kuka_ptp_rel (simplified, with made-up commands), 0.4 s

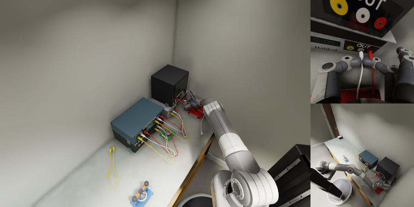R joints 74 85 -31 51 106 54 -63, 241 -877 44, 57 -64 -52, -54 -77 35, 1, tips 0 -14 156, 30 103 172, 0 10 159, -30 103 171. Torso joints 822. Base. Camera 378 273 1017, 11 -74 -67, -99 -14 -1

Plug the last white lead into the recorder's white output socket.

PTP_REL {A1 -0.46, A2 -0.18, A3 0.23, A4 0.38, A5 0.35, A6 -0.42, A7 -0.13}
GRIP(0.0)
SET_base({forward 0.2, left 0.0, turn_left 0.04})
